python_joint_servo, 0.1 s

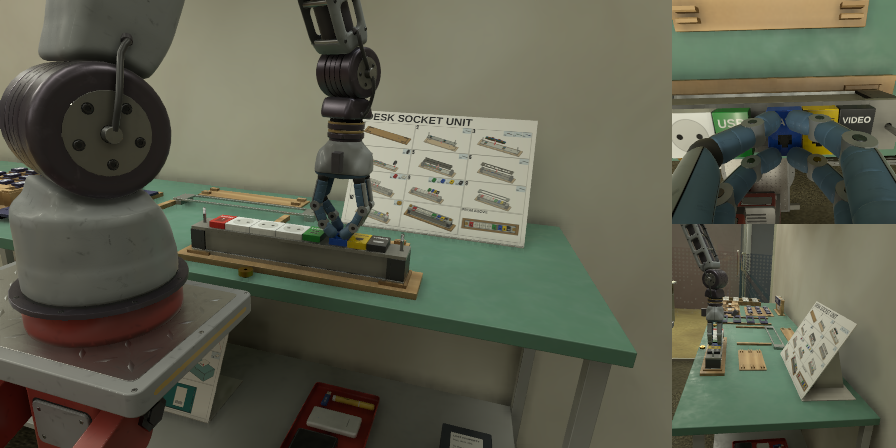R joints 27 19 134 -1 27 63, 626 -175 91, 0 -1 -100, 0 -100 1, 4, tips 18 -10 146, 18 10 146, -18 10 146, -18 -10 146. Torso joints 392. Base. Camera -65 -368 322, 91 27 -30, 30 -95 4
arm.servo_j([0.473, 0.331, 2.345, -0.013, 0.464, 1.106])
arm.gripper.move(0.004)
arm.move_thumb(0.018, -0.010, 0.146)
arm.move_index(0.018, 0.010, 0.146)
arm.move_middle(-0.018, 0.010, 0.146)
arm.move_ring(-0.018, -0.010, 0.146)
torso.move(0.392)
base.move(0.000, 0.000, 0.000)

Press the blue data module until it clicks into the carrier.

arm.servo_j([0.474, 0.372, 2.350, -0.010, 0.421, 1.101])
arm.gripper.move(0.005)
arm.move_middle(-0.018, 0.010, 0.147)
arm.move_ring(-0.018, -0.010, 0.147)
